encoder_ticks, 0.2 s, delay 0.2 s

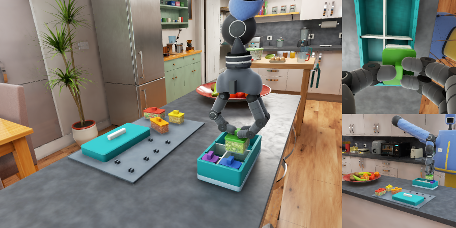R joints 117 10 -108 127 -63 16 13, 493 87 121, -4 0 -100, -97 -23 4, 5, tips 0 -15 158, 15 13 160, -15 13 160. Torso joints 713. Base. Camera 212 581 387, 69 -64 -34, -69 -72 -6
3380,2165,818,3498,1331,2225,2196,5,0,-15,158,15,13,160,-15,13,160,713,0,0,2048

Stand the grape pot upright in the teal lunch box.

3371,2166,810,3497,1331,2213,2191,0,0,-2,151,15,2,153,-15,0,152,713,0,0,2048
